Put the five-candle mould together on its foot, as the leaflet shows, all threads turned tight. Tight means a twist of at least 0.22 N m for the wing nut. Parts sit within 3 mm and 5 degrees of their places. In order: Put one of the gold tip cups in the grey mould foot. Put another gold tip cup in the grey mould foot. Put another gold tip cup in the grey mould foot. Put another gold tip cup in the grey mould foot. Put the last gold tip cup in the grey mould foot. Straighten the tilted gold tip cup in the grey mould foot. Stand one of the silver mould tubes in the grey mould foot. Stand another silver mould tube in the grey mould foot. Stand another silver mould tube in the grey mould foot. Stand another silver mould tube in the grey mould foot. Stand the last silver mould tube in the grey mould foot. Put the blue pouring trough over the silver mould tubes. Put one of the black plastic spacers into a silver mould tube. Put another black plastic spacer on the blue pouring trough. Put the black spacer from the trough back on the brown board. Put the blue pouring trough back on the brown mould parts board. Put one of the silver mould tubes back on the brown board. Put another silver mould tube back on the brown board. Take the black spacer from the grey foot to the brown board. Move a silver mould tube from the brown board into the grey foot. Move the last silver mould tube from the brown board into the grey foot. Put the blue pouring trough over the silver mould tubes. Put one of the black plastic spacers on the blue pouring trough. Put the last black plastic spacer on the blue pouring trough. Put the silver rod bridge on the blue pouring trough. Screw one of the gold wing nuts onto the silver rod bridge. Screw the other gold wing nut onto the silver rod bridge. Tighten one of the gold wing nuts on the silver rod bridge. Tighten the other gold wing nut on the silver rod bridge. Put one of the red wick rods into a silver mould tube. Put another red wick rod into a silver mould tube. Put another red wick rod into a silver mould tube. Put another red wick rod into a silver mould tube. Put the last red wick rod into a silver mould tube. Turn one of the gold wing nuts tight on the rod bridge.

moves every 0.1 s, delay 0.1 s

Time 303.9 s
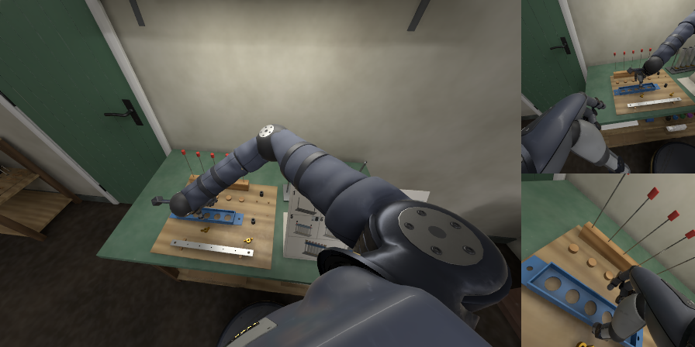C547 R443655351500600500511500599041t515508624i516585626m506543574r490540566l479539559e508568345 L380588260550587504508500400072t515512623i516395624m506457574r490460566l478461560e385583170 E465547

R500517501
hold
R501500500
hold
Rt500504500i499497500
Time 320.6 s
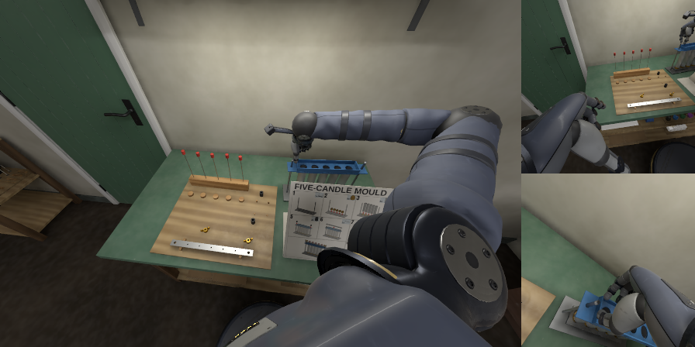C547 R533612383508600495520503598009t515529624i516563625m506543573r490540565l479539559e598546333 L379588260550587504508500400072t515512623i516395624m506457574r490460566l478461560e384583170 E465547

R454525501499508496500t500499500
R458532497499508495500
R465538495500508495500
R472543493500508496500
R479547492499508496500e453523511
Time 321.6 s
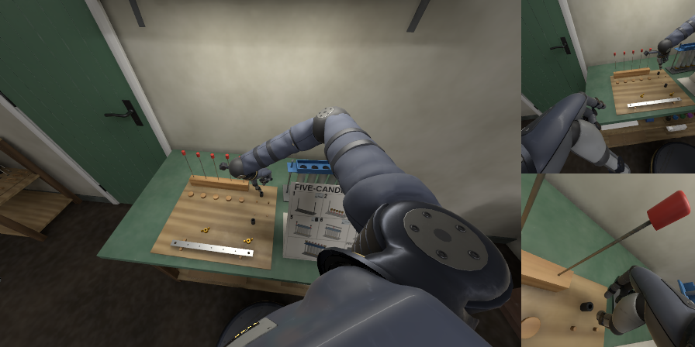C547 R502654379522597488548500588012t515527624i515566626m506543574r490540566l479539559e544561353 L379588260550587504508500400072t515512623i516395624m506457574r490460566l478461560e385584170 E465547

R500521499500500500500
R501509499
hold
R500500500
hold
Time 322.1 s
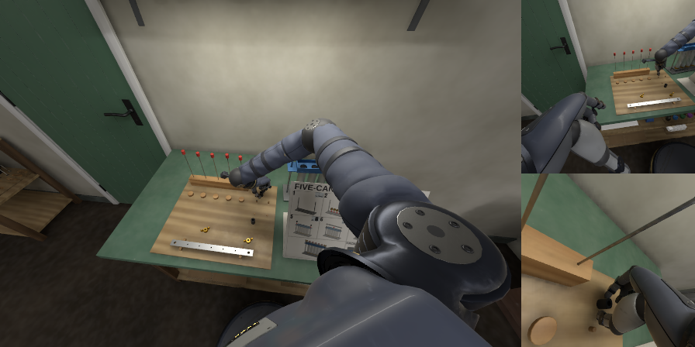C547 R501664378523597487550500587012t515527624i515566626m506543574r490540566l479539559e540566353 L379588260550587504508500400072t515512623i516395624m506457574r490460566l478461560e384583170 E465547

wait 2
Rt500504500i500494500
Rt500505500
Ri501493499
Rt500504500i501493499
Rt500501500i500497500
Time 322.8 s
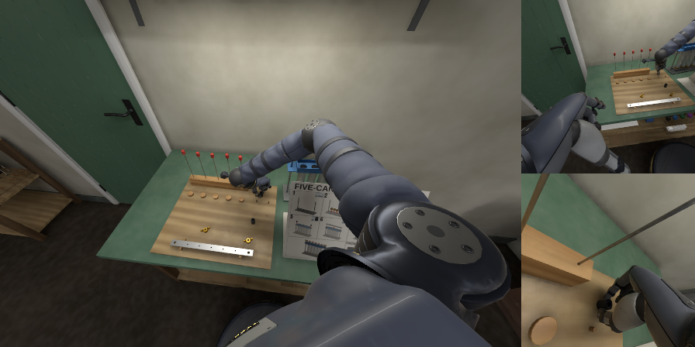C547 R501664378523597487550500587006t515531624i515561626m506543574r490540566l479539559e540566353 L379588260550587504508500400072t515512623i516395624m506457574r490460566l478461560e384583170 E465547

Rt501506498i501493498m500500499r500500499
Rt501512496i502489496m500500497r500500497l500500497
Rt501515495i502486494
R501498500i502487495m500500497r500500497
R501487500t502514496m500500497r500500497l501500498
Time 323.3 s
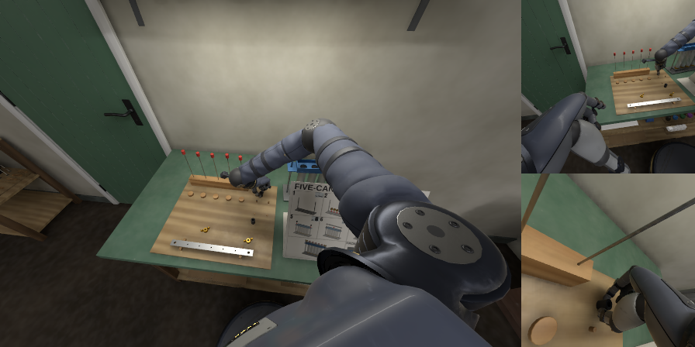C547 R501664378523597487550500587004t515532624i516558625m506544572r490540564l479540557e540566353 L379588260550587504508500400072t515512623i516395624m506457574r490460566l478461560e384583170 E465547

R501474500m500500497r500500497l501501498
R503461499500498500500m500500497r500500497l501501498
R507452496500495500500m500500497r500500497l500500498e521468503
R513449495500493500500
R519450493500493500500m500500497r500501497l500500498
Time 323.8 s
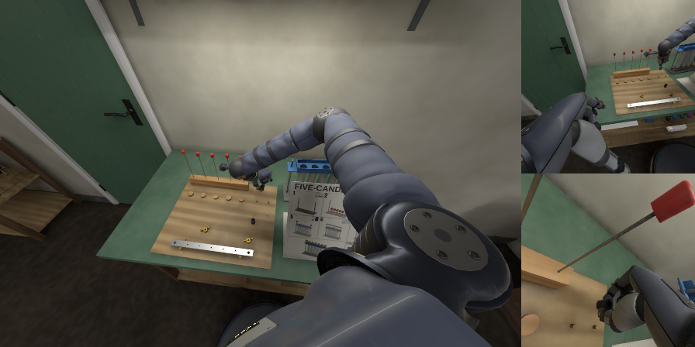C547 R503648378523597488547500589004t515532624i516558625m506544568r491540560l479540554e547556354 L379587260550587504508500400072t515512623i516395624m506457574r490460566l478461560e384583170 E465547

R524452491499493500500
R528454491499492499500m500500497l500501498
R532457491500492499500e546479486
R535460491500492499500m500501498r499501499l500501499
R539464492500492500500
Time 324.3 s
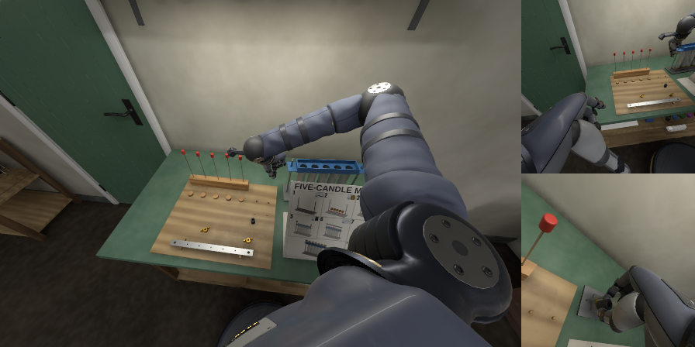C547 R516623373524597492533500594004t515532624i516558625m507544564r491541557l479541551e570543349 L379588260550587504508500400072t515512623i516395624m506457574r490460566l478461560e384584170 E465547

R543469493499492500500
R547473495500492499500r500502500
R549478498500492499500
R551484501500492500500
R553488503500492500500
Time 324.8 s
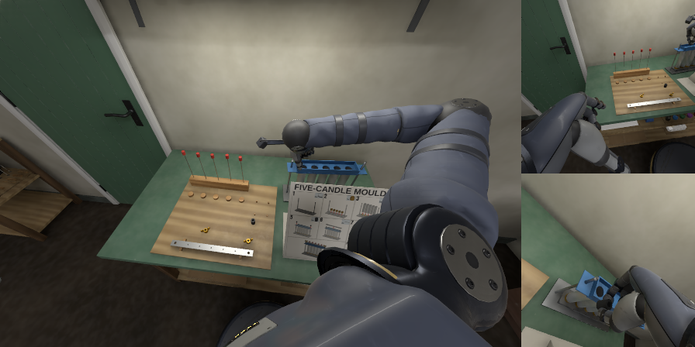C547 R539608370525597495519500598005t515532624i516558625m507545563r490543556l478541551e600547330 L379588260550587504508500400072t515512623i516395624m506457574r490460566l478461560e384584170 E465547

R554492505500492499500
R554494508500492499500
R554496509500492499500e521530448
R554497509500492499500e515525453
R554498509500492499500e510521458
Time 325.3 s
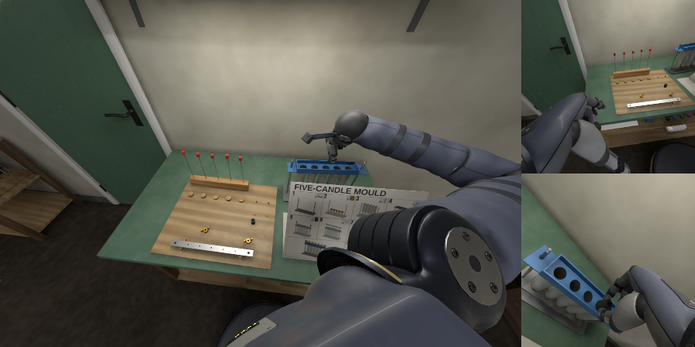C547 R568603373526597499504500600005t515532624i516558625m507545563r490543556l478541551e619563301 L379588260550587504508500400072t515512623i516395624m506457574r490460566l478461560e384584170 E465547

R554498509500492499500
R552499508500493500500
R549500507500493500500t503515496e503508475
R538503505e501508483
R526506503501498499500
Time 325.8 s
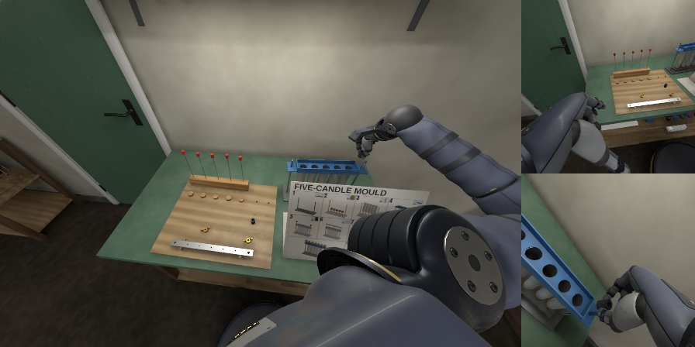C547 R596602378526597502490501600004t515532624i516558625m507545563r490543556l478541551e622570283 L379588260550587504508500400072t515512623i516395624m506457574r490460566l478461560e384584170 E465547

R513512502
R505515501
R501511500
hold
hold
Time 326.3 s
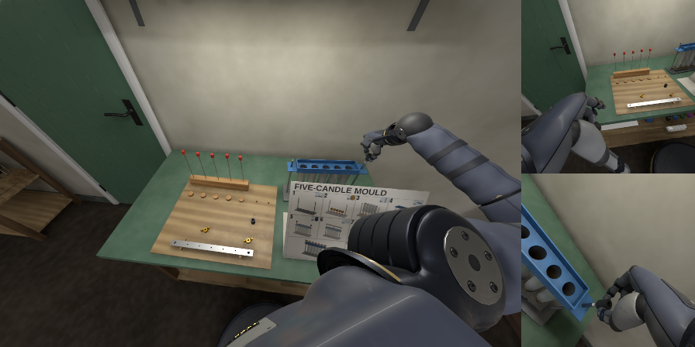C547 R603607379527596503488500599004t516532624i516558625m507545563r490543556l478541551e623571279 L379588260550587504508500400072t515512623i516395624m506457574r490460566l478461560e384584170 E465547

hold
R500501500
R500502501
R500503502
R500503501
R500503500
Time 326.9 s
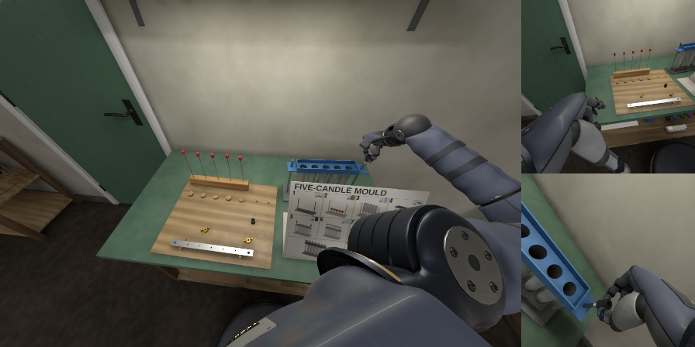C547 R603608379527596503488500599004t516532624i516558625m507545563r490543556l478541551e623571280 L379588260550587504508500400072t515512623i516395624m506457574r490460566l478461560e384584170 E465547

R500504500
R500505500
R500505500
R500504500
hold
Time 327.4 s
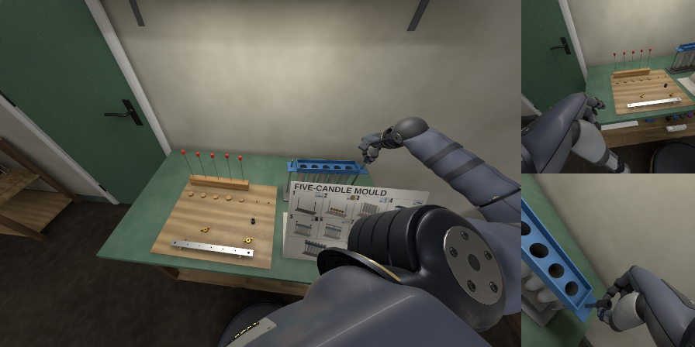C547 R603611379527596503488500599004t516532624i516558625m507545563r490543556l478541551e623571279 L379588260550587504508500400072t515512623i516395624m506457574r490460566l478461560e384584170 E465547

hold
hold
R500507500e499504499
R500515500t501515495i502487496e499506498
R500518500
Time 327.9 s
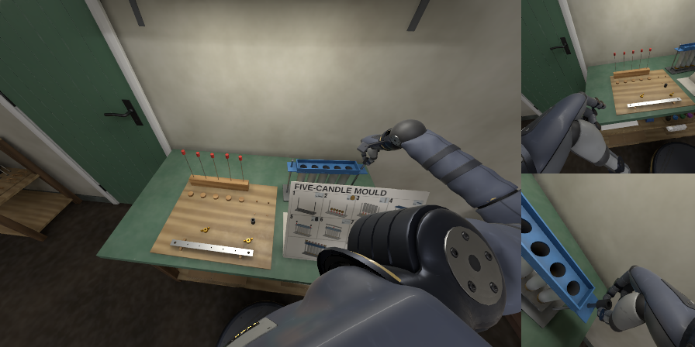C547 R603613379527596503488500599004t516532624i516558625m507545563r490543556l478541551e622572279 L379588260550587504508500400072t515512623i516395624m506457574r490460566l478461560e384584170 E465547

R500517500
R500513500
R500508500
R500504500
hold
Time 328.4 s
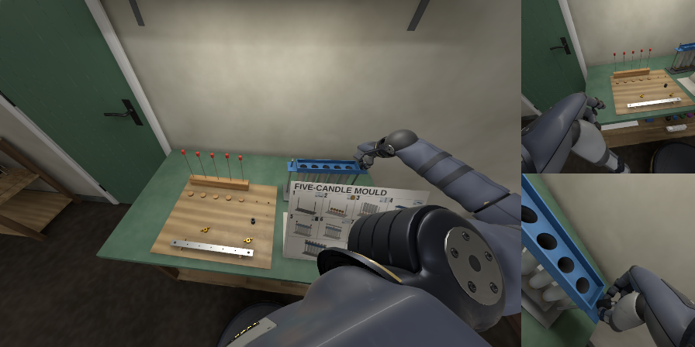C547 R603620379527596503488500599004t516533624i516559626m507545563r490543556l478541551e622573279 L379587260550587504508500400072t515512623i516395624m506457574r490460566l478461560e384583170 E465547

hold
Rt501510497i502489497
Rt500503499i500496499
Rt500499500i500501500
Rt500498500i500502500
Rt500497500i499503500
R501500500t500496500i499504500
Rt500495500i499506499m500498503r500498503l500500503
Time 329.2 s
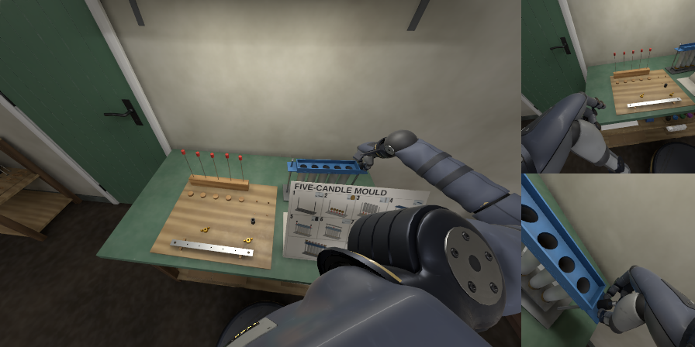C547 R603620379527596503488500599009t515530624i515562626m507545563r490543556l478541551e622573279 L379587260550587504508500400072t515512623i516395624m506457574r490460566l478461560e384583170 E465547

Rt500498500m500497505r500499503l500499503
Rm500500506r500498506l501498506
Ri500501500m500500504l500499504
R500498500m500500503r500500504l500500503
R500488500i500499500m500500502r500500502l500500502
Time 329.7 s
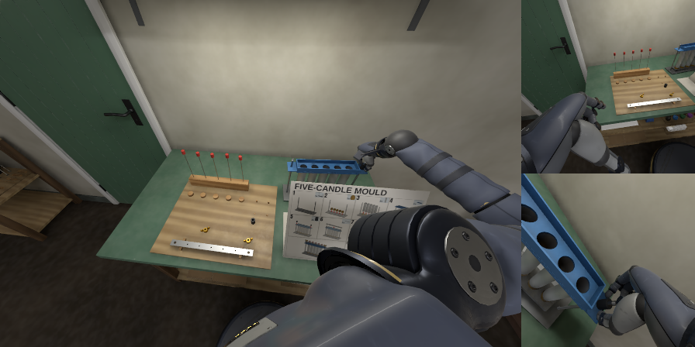C547 R603620379527596503488500599013t515527624i515568625m507543569r490541562l478540557e622573279 L379587260550587504508500400072t515512623i516395624m506457574r490460566l478461560e384583170 E465547

R499476499500502500500m500500502r500500502e500499502
R497468496500504500500i500499500m500500502e500499502
R493466492500506500500m500500502r500500502l500500501e501497501
R486470488500507500500m499500502r500499501e501495503
R478477486500507500500m499500502r500499501e500497506
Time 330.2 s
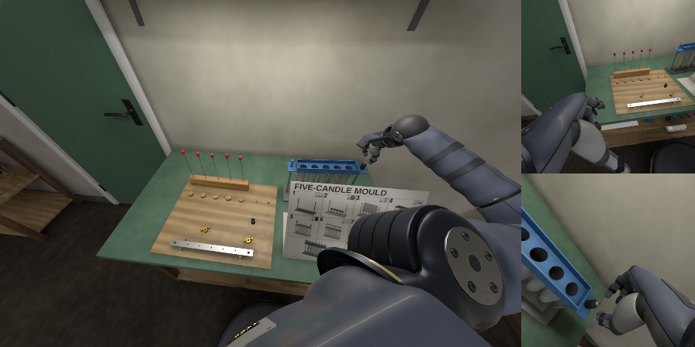C547 R601606377527596502495500600013t515527624i515567625m507543572r490541565l478540559e622572279 L379588260550587504508500400072t515512623i516395624m506457574r490460566l478461560e384583170 E465547

R466485485499507500500m500501502l501499501e500495512
R455491485499508500500e498493522
R449497487499510500500m500501501e497489532
R447501490500510501500e493485541
R446504492500510501500e490480548
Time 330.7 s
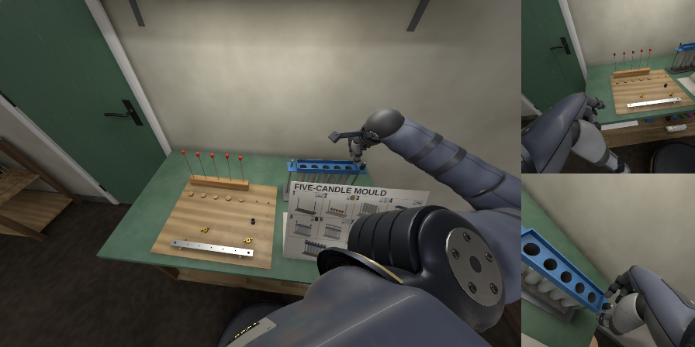C547 R580600369526596497511500599013t515527624i515567625m506543574r490540566l479539560e622569288 L379588260550587504508500400072t515512623i516395624m506457574r490460566l478461560e384584170 E465547

R447506493499510500500e483474556
R447507493499510500500
R447508494500510501500
R447510494500510501500
R447512493499510500500
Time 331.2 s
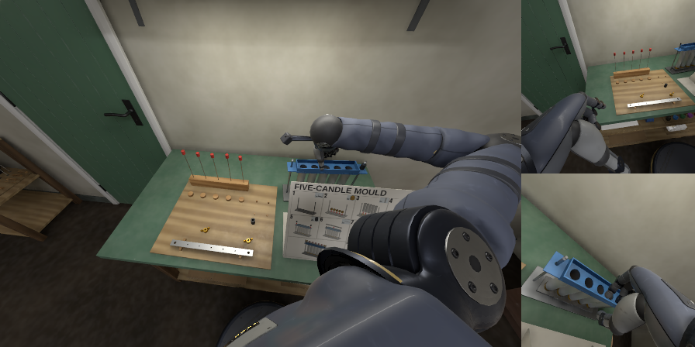C547 R551604365525597493528499596013t515527624i515567625m506543574r490540566l479539560e612554317 L379588260549587504508500400072t515512623i516395624m506457574r490460566l478461560e384584170 E465547

R448513492499509500500
R449515491500509501500
R450517489500510501500e437485538
R451519488500510501500e435491532
R453522487500510501500e437501525
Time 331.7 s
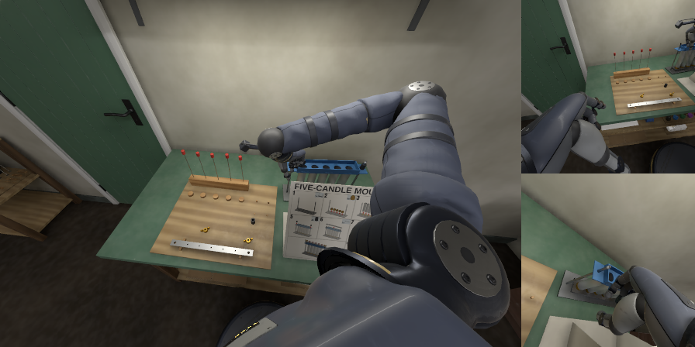C547 R524612361524596489545499589013t515527624i515567625m506543574r490540566l479539560e582541344 L379587260549587504508500400072t515512623i516395624m506457574r490460566l478461560e384583170 E465547

R455526485500510501500e440510519
R459530484499510501500e445516514
R463533483499509501500e450519509
R469538481500509501500e455525505
R474542480500510500500e460530501
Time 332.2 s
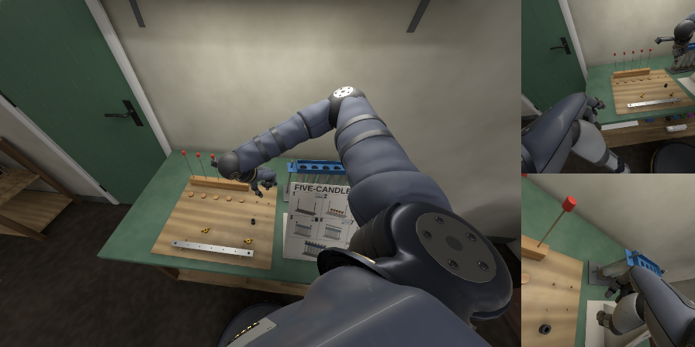C547 R502629352521597484560500580013t515527624i515567625m506543574r490540566l479539560e550547354 L379588260549587504508500400072t515512623i516395624m506457574r490460566l478461560e385584170 E465547

R479544482500510500500e465531498
R484547485500509501500e472530496
R491550488500509501500e478532494
R495549492500509501500
R498541496500506501500
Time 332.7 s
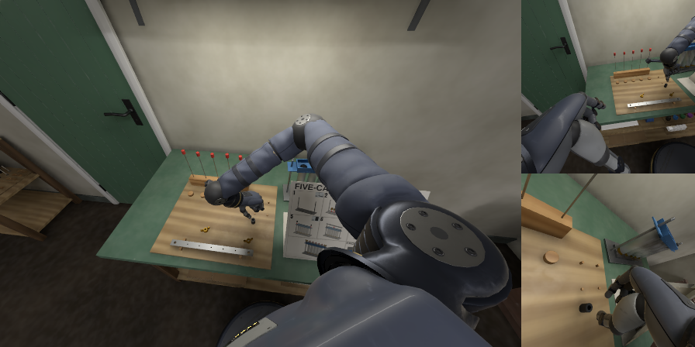C547 R493653344518596481574500568013t515527624i515567625m506543574r490540566l479539560e532563353 L380587260550587504508500400072t515512623i516395624m506457574r490460566l478461560e384583170 E465547

R500530499
R501516500
R500505500
hold
hold
R500500501t500503500i500496500
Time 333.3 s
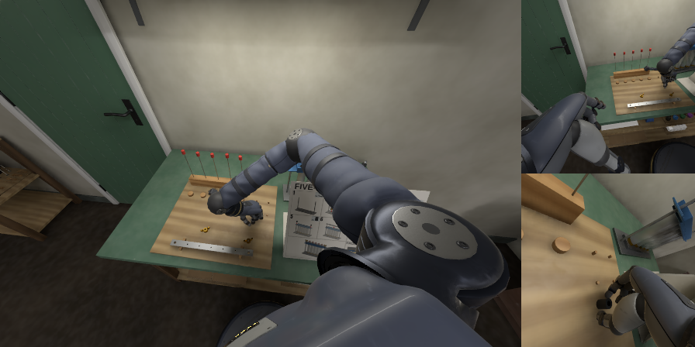C547 R492664343516597480576500565013t515527624i515567625m506543574r490540566l479539560e529572350 L379587260550587504508500400072t515512623i516395624m506457574r490460566l478461560e384583170 E465547

R500501501t500504500i500495500
Rt500504500
Rt500504500i501495500
Rt500503500i501495500
Rt500499500i500499500
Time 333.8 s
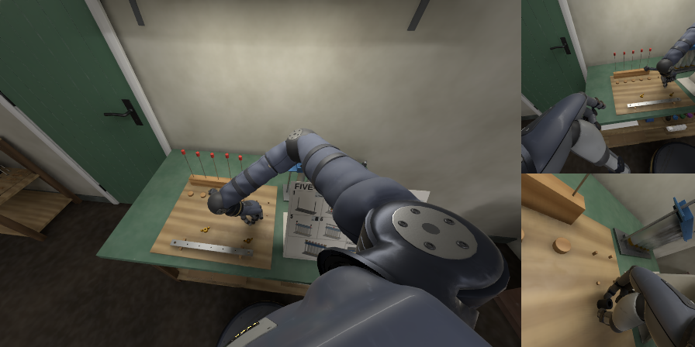C547 R492664343516597480576501565006t515531624i516562626m506543574r490540566l479539560e529572350 L379587260550587504508500400072t515512623i516395624m506457574r490460566l478461560e384583170 E465547

Rt500504499i500495498m500500499l500500499
Rt501510497i501490496m500500497r500500497l500500498
Rt501515495i502487495l501500497
R500498500i502489496m500500497r500500497
R501489500t501514496i502488496m500500497r500500497l501501497
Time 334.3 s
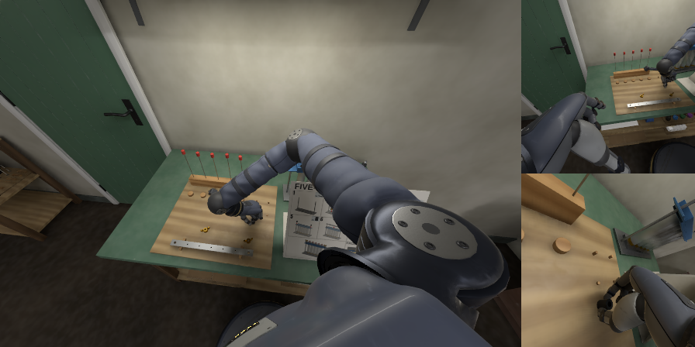C547 R492664343516597480576501565004t515532624i516560625m506544572r490540563l479539557e529572350 L379587260550587504508500400072t515512623i516395624m506457574r490460566l478461560e384583170 E465547

R501478501m500500497r500500497
R505467506m500500497r500500497l500500498e510479506
R510461512m500500497r500500497l500500498e516473507
R517460518500498499500e525471507
R521461523500494499500m500500497r500501497l500501498e532471506
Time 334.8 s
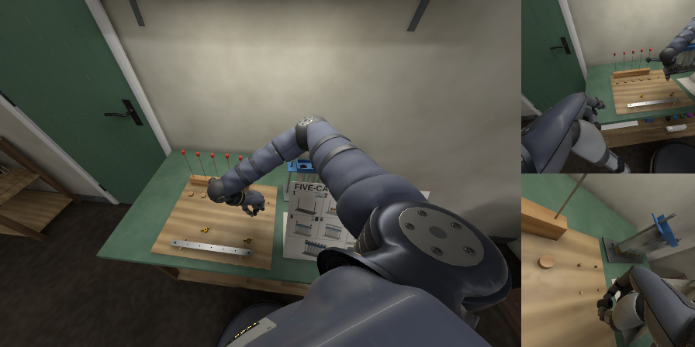C547 R495649347516597481576500566004t516533624i516560625m506544567r491540559l479539554e534564353 L379588260550587504508500400072t515512623i516395624m506457574r490460566l478461560e384584170 E465547

R525464527500490500500e535472503
R526466529500487500500m500500497l500501498e538473501
R527469530500486499500e539476497
R529471530500486499500m500501498r499501499l500501499e542479494 Le500498499
R529471531500486500500e543480491
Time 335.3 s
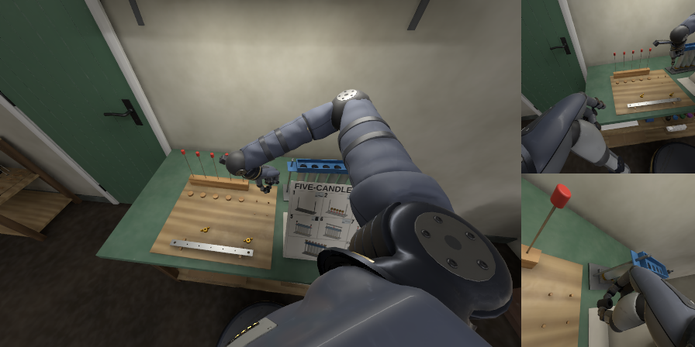C547 R509630362521597484560500580004t516533624i516560625m507544564r491541557l479541551e553549353 L379587260550587504508500400072t515512623i516395624m506457574r490460566l478461560e384583170 E465547

R529470531500485500500e543483488
R529470529500485499500r500502499
R528467527500486500500
R526465524500486500500
R524466520500487500500
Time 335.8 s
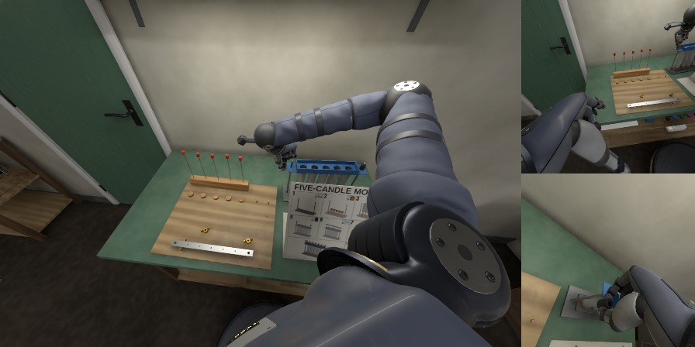C547 R525615377524597489537501593004t516533624i516560625m507545563r490543556l478541551e577542346 L379588260550587504508500400072t515512623i516395624m506457574r490460566l478461560e385583169 E465547

R519473514500490499500
R514483508501493499500
R507499505501496500500
R502512502500498500500
R500511500
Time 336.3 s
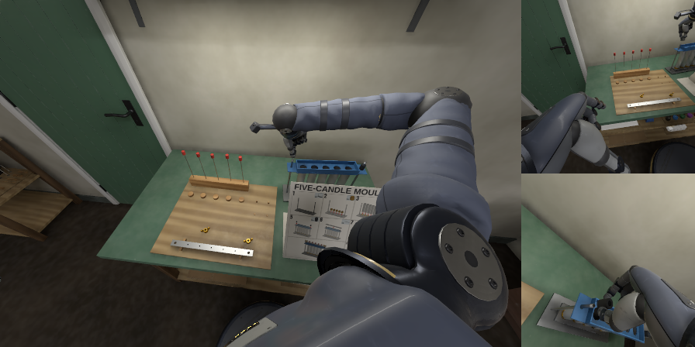C547 R532606383525597493524501597004t516533624i516560625m507545563r490543556l478541551e590542339 L379588260550587504508500400072t515512623i516395624m506457574r490460566l478461560e384583169 E465547

R500504500
hold
hold
R500502499
R500503499
